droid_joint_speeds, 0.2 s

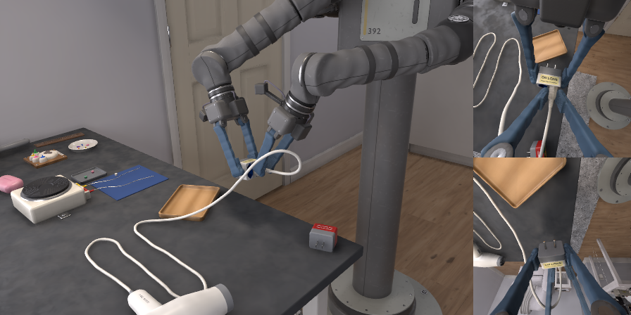R joints 102 -23 127 93 77 90 6, 605 -257 124, 26 41 -87, -94 30 -13, 48. L joints 78 -10 -87 43 -104 76 -84, 607 -212 130, -2 -47 -88, -94 31 -14, 15. Camera 1461 108 545, -84 -38 -39, -39 92 -5

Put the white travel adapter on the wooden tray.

[0.02, 0.08, 0.03, 0.00, -0.04, -0.01, -0.05, 0.69, 0.01, 0.12, 0.00, 0.10, 0.01, 0.02, -0.02, 1.00]
